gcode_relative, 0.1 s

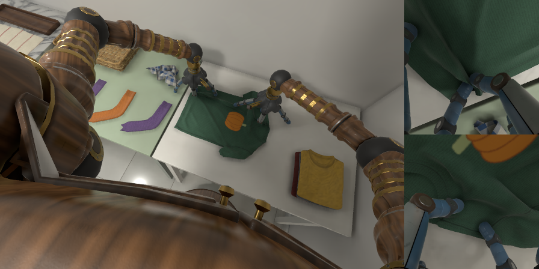R 691 -79 19, 0 0 -100, 100 0 0, 43, tips 0 -31 178, 146 0 158, 1 31 178, -144 0 159. L 695 308 20, 0 0 -100, -96 -28 0, 0, tips 0 9 179, 115 0 177, 0 -10 179, -116 0 177. Base. Camera 93 24 916, 38 15 -91, 37 -93 0

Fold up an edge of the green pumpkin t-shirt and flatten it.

T1 G91 G1 X0.0 Y-3.0 Z-0.1 A0.0 B0.0 C0.0 S44.9
